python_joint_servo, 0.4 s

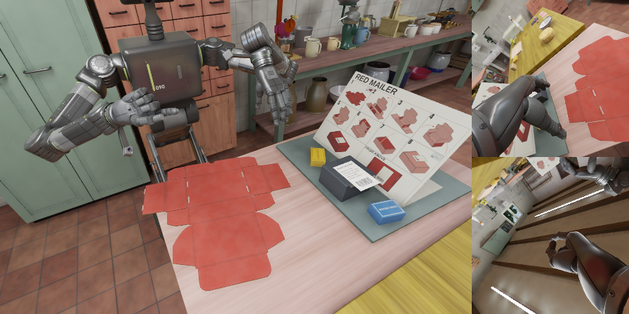R joints 53 47 -41 116 -13 -17 -22, 586 -154 1193, 92 -8 39, 4 99 11, 0, tips 32 78 95, 29 110 121, 5 41 64, -10 37 59, -22 37 55. L joints 77 42 -44 111 56 -105 49, 508 205 1062, 0 0 -100, -100 0 0, 96, tips 15 12 123, 21 -106 124, 4 -106 125, -13 -107 122, -28 -104 102. Torso joints 259. Base. Camera 1075 -174 1430, -71 33 -62, 45 89 -4
right.servo_j([0.929, 0.822, -0.718, 2.030, -0.221, -0.294, -0.389])
right.gripper.move(0.000)
right.move_thumb(0.032, 0.078, 0.095)
right.move_index(0.029, 0.110, 0.121)
right.move_middle(0.005, 0.041, 0.064)
right.move_ring(-0.010, 0.037, 0.059)
right.move_little(-0.022, 0.037, 0.055)
left.servo_j([1.350, 0.726, -0.772, 1.936, 0.970, -1.838, 0.851])
left.gripper.move(0.096)
left.move_thumb(0.015, 0.012, 0.123)
left.move_index(0.021, -0.106, 0.124)
left.move_middle(0.004, -0.106, 0.125)
left.move_ring(-0.013, -0.107, 0.122)
left.move_little(-0.028, -0.104, 0.102)
torso.move(0.259)
base.move(0.000, 0.000, 0.000)

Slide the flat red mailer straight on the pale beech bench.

right.servo_j([0.790, 0.836, -0.639, 2.112, 0.128, -0.772, 0.094])
right.move_thumb(0.032, 0.078, 0.094)
right.move_index(0.029, 0.110, 0.122)
right.move_middle(0.005, 0.040, 0.064)
right.move_ring(-0.010, 0.037, 0.058)
left.servo_j([1.352, 0.726, -0.772, 1.936, 0.971, -1.839, 0.850])
